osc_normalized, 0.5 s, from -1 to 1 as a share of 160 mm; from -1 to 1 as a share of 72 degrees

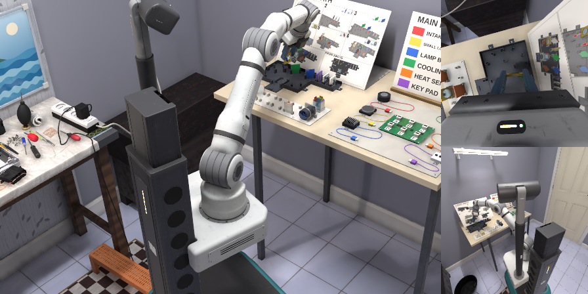R 629 392 890, -4 42 -91, 100 9 -1, 35. Base. Camera -693 -1308 1968, 41 71 -57, 84 -54 -7

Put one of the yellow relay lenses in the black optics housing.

[0.084, 0.131, -0.159, 0.000, -0.002, 0.108, 0.47, 0.000, 0.000, 0.000]
